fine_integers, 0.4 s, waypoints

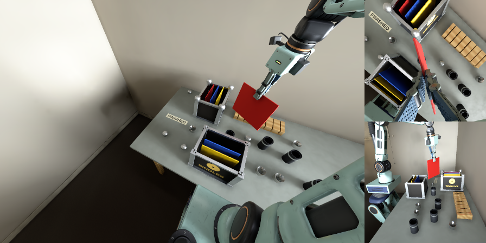R 482 76 374, 7 8 -99, 84 -55 2, 3. Base. Head 28 52. Camera -14 170 698, 54 29 -79, 47 -88 0
48188,7593,37443,-27246,-14777,-1614,307,0,0,0,4886,9077

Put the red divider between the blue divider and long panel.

40263,10220,38944,-24507,-18671,-1394,2,-5,-8,0,4878,9077
